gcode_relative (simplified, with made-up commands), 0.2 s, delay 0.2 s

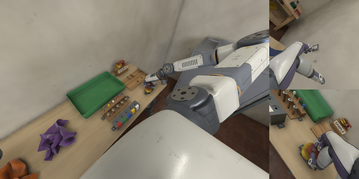R 336 -474 54, 0 0 -100, 91 42 0, 10, tips 17 29 107, 18 65 108, 6 43 74, -10 40 66, -21 39 60. L 468 480 592, 98 19 9, 16 -94 29, 96, tips 15 12 123, 21 -106 124, 4 -106 125, -13 -107 122, -28 -104 102. Base. Head -47 51. Camera 102 -56 595, 43 -47 -77, -73 -68 0

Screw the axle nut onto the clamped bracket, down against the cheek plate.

T1 G91 G1 X0.9 Y1.2 Z0.1 A0.0 B0.0 C17.5 S9.7
